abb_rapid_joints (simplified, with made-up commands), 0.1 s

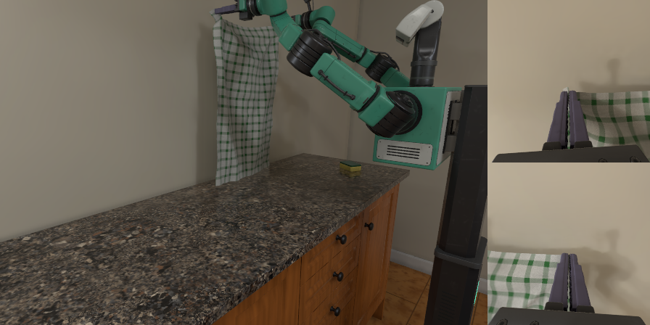R joints 126 26 -88 65 49 -52 -127, 684 -159 667, 100 0 0, 0 -100 0, 2. L joints 131 27 -98 65 50 -53 -122, 684 190 667, 99 10 0, 10 -99 0, 2. Torso joints 828. Camera -171 1014 405, 65 -72 -24, -75 -67 0
T_ROB_R: MoveAbsJ [125.6,26.0,-87.8,65.2,48.7,-52.4,-127.3], v10, fine, tool0;
T_ROB_R: g_MoveTo 2.4;
T_ROB_L: MoveAbsJ [130.6,27.2,-97.7,65.2,49.9,-52.7,-121.7], v10, fine, tool0;
T_ROB_L: g_MoveTo 2.4;
Set_torso [827.6];

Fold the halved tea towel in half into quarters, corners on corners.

T_ROB_R: MoveAbsJ [125.6,26.0,-87.8,65.3,48.6,-52.4,-127.3], v10, fine, tool0;
T_ROB_L: MoveAbsJ [130.6,27.2,-97.7,65.3,49.8,-52.7,-121.7], v10, fine, tool0;
T_ROB_L: g_MoveTo 2.6;
